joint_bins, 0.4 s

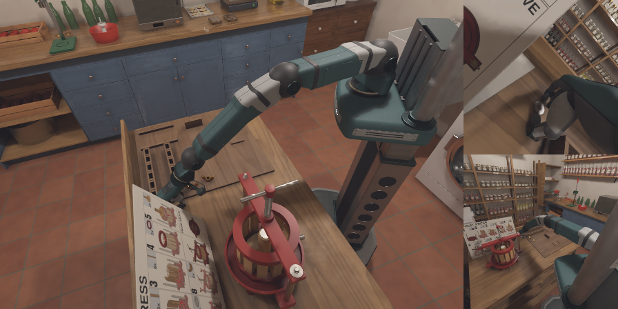R joints -35 82 46 14 -1, 677 450 -4, 3 1 -100, 81 59 3, 22, tips 17 21 106, 17 73 107, 6 44 74. Torso joints 753. Base. Camera 330 876 774, 18 -68 -71, -98 -21 -5

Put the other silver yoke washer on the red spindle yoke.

128 127 129 128 128 36 128 130 128 128 123 128 128 128 128 128 128 128 128
